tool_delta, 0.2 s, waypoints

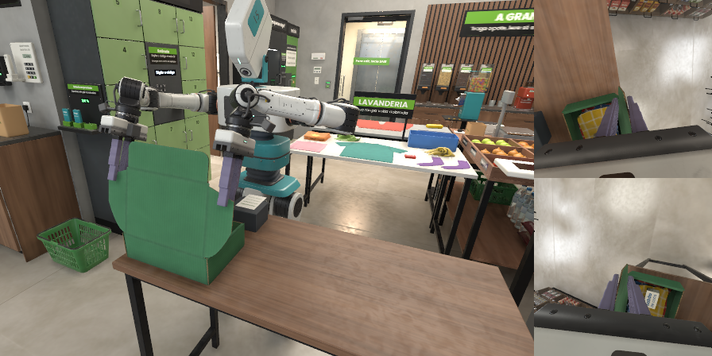R -434 314 790, -15 92 -35, 37 38 85, 21. L -94 315 643, -15 93 -34, -37 -38 -85, 21. Base. Camera 558, 1 36 93, 100 -2 0

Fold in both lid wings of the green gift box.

R500505499499500500498 L500495499500501500498 B500500500
